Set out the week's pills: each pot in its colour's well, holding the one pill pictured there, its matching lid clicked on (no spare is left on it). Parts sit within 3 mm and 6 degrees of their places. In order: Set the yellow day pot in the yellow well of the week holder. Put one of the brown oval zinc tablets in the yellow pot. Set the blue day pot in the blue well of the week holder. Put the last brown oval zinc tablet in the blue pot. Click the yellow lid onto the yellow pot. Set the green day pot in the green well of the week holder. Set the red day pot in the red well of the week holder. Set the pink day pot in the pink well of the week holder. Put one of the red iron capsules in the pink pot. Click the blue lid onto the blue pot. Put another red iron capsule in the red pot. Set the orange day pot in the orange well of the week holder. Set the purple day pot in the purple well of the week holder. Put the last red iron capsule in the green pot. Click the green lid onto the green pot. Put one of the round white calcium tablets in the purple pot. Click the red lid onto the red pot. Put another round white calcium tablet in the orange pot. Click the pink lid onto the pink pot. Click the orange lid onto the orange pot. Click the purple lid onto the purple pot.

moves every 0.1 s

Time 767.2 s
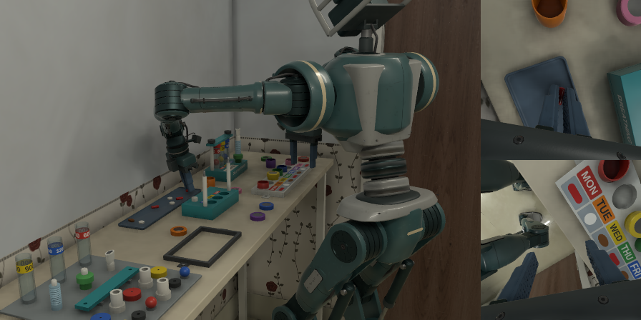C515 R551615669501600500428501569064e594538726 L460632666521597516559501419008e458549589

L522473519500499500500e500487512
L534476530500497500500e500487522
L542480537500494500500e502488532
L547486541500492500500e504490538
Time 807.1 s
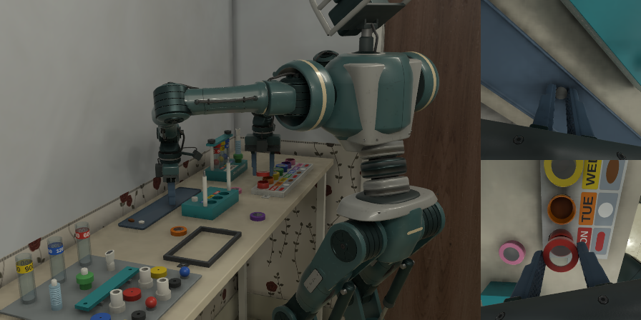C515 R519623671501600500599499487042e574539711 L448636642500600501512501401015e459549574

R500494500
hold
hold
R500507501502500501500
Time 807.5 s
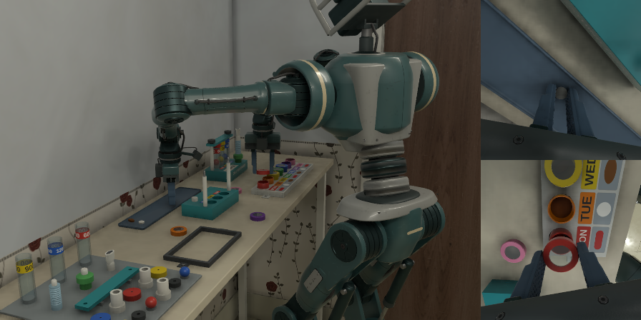C515 R519622671501600500599499487042e574539711 L448636642500600501512501401015e459549574

R500513502503500502500
R500515502499500502500
R499512501493500502500
R499508500493500501500
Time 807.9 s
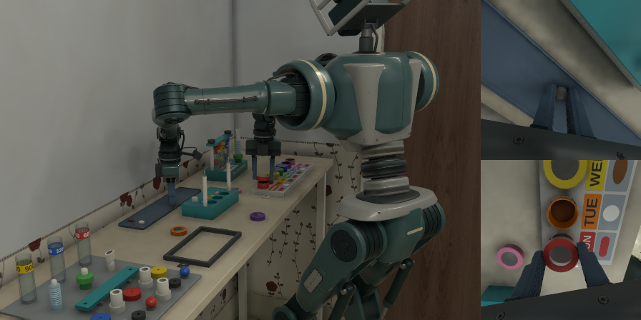C515 R519627671498600497599501487042e575542713 L448636642500600501512501401015e459549574

R500504498498500500500
R500502497504500499500e493493492
R499502498509500499500e488489486
R499503499512500499500
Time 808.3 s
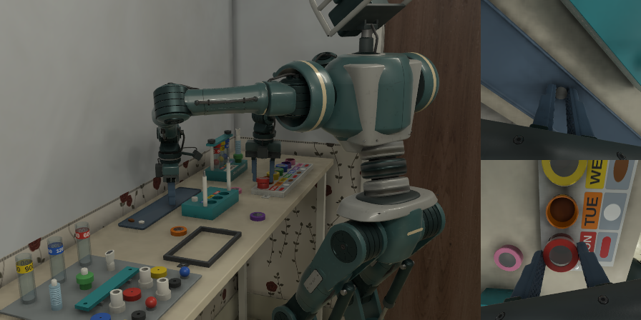C515 R519628670499600504599501487042e573541710 L448636642500600501512501401015e459549574

R500505501513500499500
R500506501509500499500
R500505500
hold
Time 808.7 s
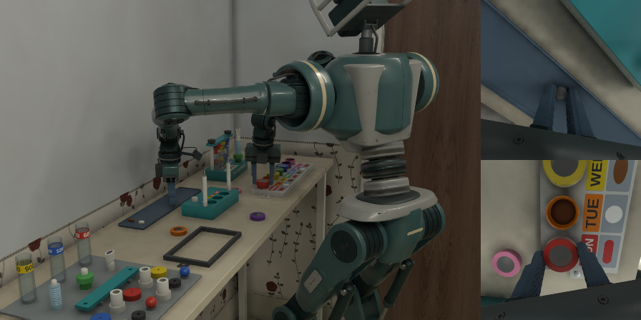C515 R519630671500599514599502487042e568540705 L448636642500600501512501401015e459549574

hold
R500506500
R500510500
R500513500
R500515501
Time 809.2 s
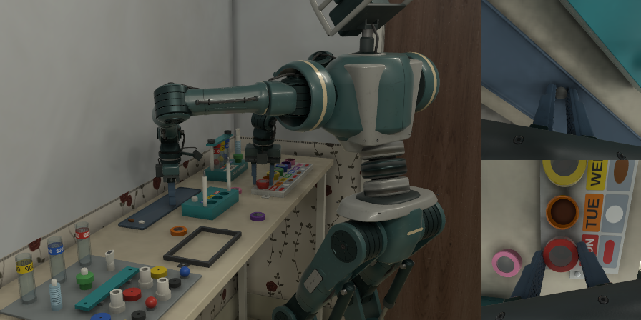C515 R519631671500599515599502487042e568540705 L448636642500600501512501401015e459549574

R500515501
R500514501
R501509501
R501504501499500500511
R500502500
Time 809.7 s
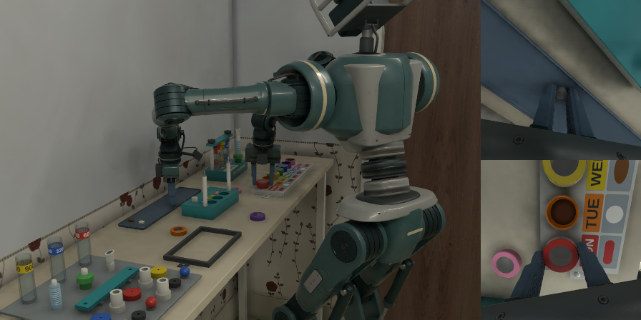C515 R519631671500599514599501487047e568540705 L448636642500600501512501401015e459549574

R499498500500500500500
hold
hold
hold
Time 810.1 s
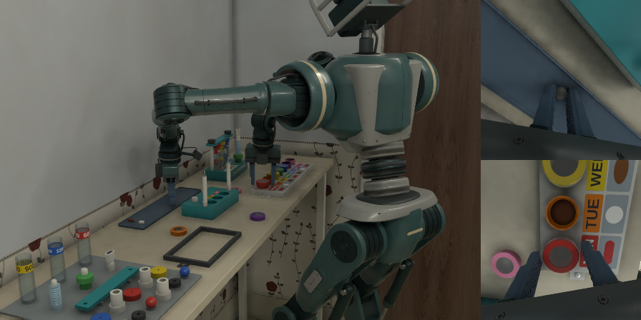C515 R519631671500599514599501487053e568540705 L448636642500600501512501401015e459549574

R500492500
R499484500
R495477501499501500500
R488477500498503500500
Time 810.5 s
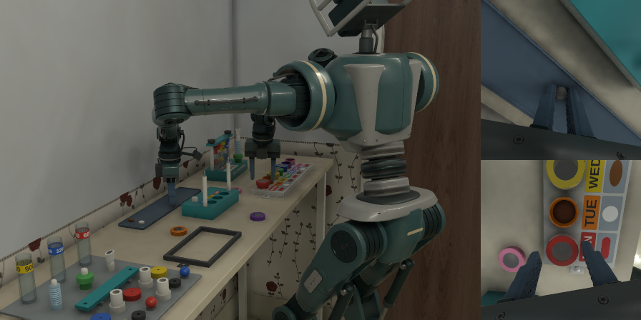C515 R518625671500599514599502487053e569537706 L448636642500600501512501401015e459549574

R474483501495509500500
R462494500492514500510
R457508501491516501500
R460517501492515501500
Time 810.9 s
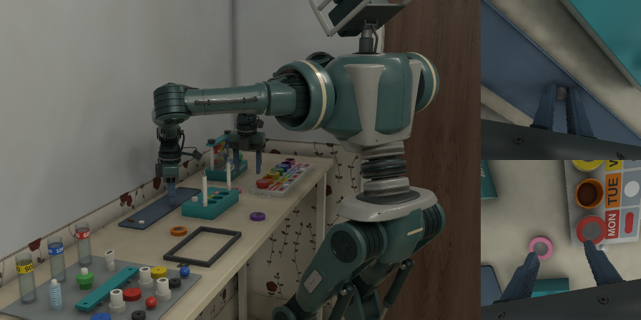C515 R504622671502600504595500470063e565542702 L448636642500600501512501401015e459549574

R471518501495509501500
R484514501498504501500
R494508501
hold
